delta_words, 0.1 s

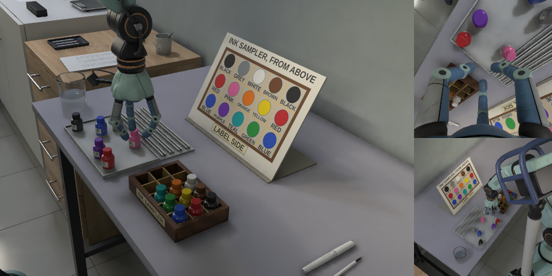R -144 503 877, 0 100 -1, 66 1 75, 34, tips 0 -25 146, 22 13 146, -22 12 146. Base. Camera 1343, 2 51 86, 100 -4 0

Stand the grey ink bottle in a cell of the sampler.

R left 22 down 1 away 47 tipaway 0 open 1t500499500i500500500m500500500 B500500500
